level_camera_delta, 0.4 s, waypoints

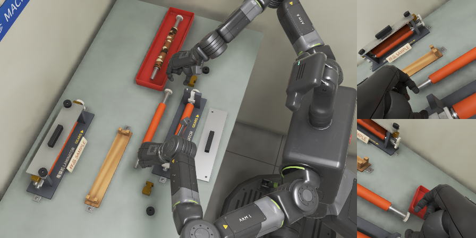R 14 1334 974, -3 99 -10, -94 1 34, 21, tips 15 22 125, 15 72 126, 6 43 72, -10 40 65, -22 40 58. L -67 1376 683, 5 99 9, 95 -2 -33, 21, tips 15 -22 124, 15 -72 126, 6 -44 74, -10 -40 64, -22 -40 57. Base. Camera 1456, 1 85 52, 100 -1 0

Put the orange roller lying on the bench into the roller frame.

R458564510500499501500t500499500i500500500m500500502r500500501l500500500 L442530508501500501500t500500500i500500499m500500500r500500502l500500502 B500500500
